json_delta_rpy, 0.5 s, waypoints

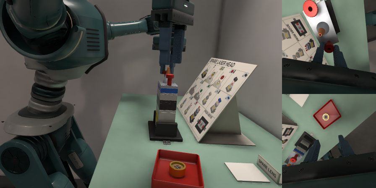R 344 -254 280, 2 1 -100, -56 -83 -1, 50. L 376 43 219, 0 0 -100, -82 57 0, 24. Base. Camera 276 -717 304, 1 97 -22, 100 0 5

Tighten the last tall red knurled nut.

{"right": {"position": {"x": 0.3, "y": -0.2, "z": -0.5}, "rotation": {"roll": -0.1, "pitch": 0.0, "yaw": -0.6}}, "left": {"position": {"x": 0.4, "y": -2.1, "z": 0.6}, "rotation": {"roll": 0.2, "pitch": -0.5, "yaw": -65.4}, "grip": 0.13}, "base": {"forward": -0.5, "left": 0.0, "turn_left": 0.0}}
